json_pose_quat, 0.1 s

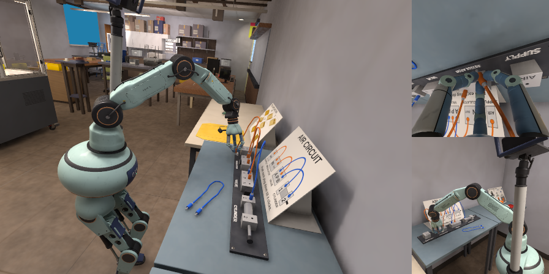R 602 143 73, 20 -30 -93, 91 42 6, 10, tips 0 -12 146, 13 7 145, -11 6 146. Base. Camera 351 -835 572, 7 91 -41, 99 -3 10
{"arm": {"position": [0.602, 0.143, 0.073], "rotation": [0.171, 0.534, 0.825, -0.073], "gripper": 0.010, "thumb": [0.000, -0.012, 0.146], "index": [0.013, 0.007, 0.145], "middle": [-0.011, 0.006, 0.146]}, "base": [0.000, 0.000, 0.000]}

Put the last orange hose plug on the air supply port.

{"arm": {"position": [0.618, 0.166, 0.087], "rotation": [0.186, 0.576, 0.796, -0.015], "gripper": 0.000, "thumb": [0.000, -0.007, 0.143], "index": [0.004, 0.003, 0.141], "middle": [-0.002, 0.002, 0.141]}}
